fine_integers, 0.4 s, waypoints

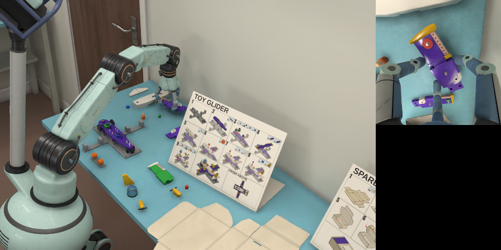R 597 218 44, 0 -1 -100, 75 -66 0, 60, tips 0 -36 146, 36 20 147, -33 16 146. Base. Camera -536 -1372 1300, 50 65 -57, 79 -61 0
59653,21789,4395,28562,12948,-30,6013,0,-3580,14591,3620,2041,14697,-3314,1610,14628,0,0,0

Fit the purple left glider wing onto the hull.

52897,21276,9050,26970,16143,-19,4526,0,-3247,14540,2558,1526,14508,-2683,1553,14550,0,-6,0
